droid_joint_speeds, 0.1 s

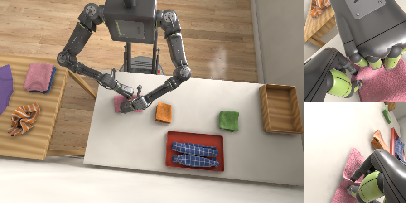R joints 65 33 -80 107 72 -53 -27, 431 5 26, 23 1 -97, -5 100 0, 2, tips 14 28 124, 18 46 124, 7 44 63, -10 42 57, -22 41 52. L joints 70 24 -77 77 94 -61 -42, 512 10 26, 0 1 -100, -5 100 1, 0, tips 16 -37 124, 16 -57 125, 7 -45 63, -10 -41 57, -22 -42 51. Torso joints 371. Base. Camera 782 202 1125, -29 -3 -96, -11 99 0

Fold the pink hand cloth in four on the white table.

[0.19, 0.04, 0.08, 0.11, 0.13, -0.23, 0.09, 1.00, 0.000, 0.000, 0.000, 0.000, 0.000, 0.000, 0.000, 0.000, 0.000, -0.009, 0.006, -0.004, 0.000, 0.000, 0.000, 0.07, -0.01, 0.12, 0.04, 0.09, -0.07, 0.03, 1.00, 0.000, 0.000, 0.000, 0.000, 0.000, 0.000, 0.000, 0.000, 0.000, 0.001, -0.014, -0.009, 0.000, 0.000, 0.000, 0.000, 0.000, 0.000, 0.00]
